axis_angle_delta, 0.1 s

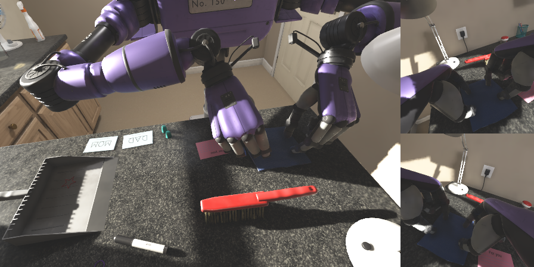R 673 8 937, -1 37 -93, 100 -1 -2, 22, tips 26 48 218, 36 116 219, 4 76 130, -17 70 116, -38 68 104. L 673 131 937, -3 -37 -93, -100 2 2, 22, tips 27 -47 218, 35 -116 220, 4 -76 130, -17 -70 116, -37 -68 105. Camera 1068 -201 1423, -71 5 -70, 14 99 -7

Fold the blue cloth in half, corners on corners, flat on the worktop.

right position: -0.1 -0.1 -0.3; rotation: -0.01 -1.00 0.00 0.5; gripper: 2.2; thumb: 0.0 0.0 0.0; index: -0.3 0.0 0.0; middle: 0.1 0.0 0.0; ring: 0.0 0.0 0.0; little: 0.1 0.0 -0.1
left position: 0.0 0.0 -0.2; rotation: -0.39 -0.63 0.67 0.3; thumb: 0.0 0.0 0.0; index: -0.1 0.0 0.0; middle: 0.1 0.0 0.0; ring: 0.0 0.0 0.0; little: 0.0 0.0 0.0
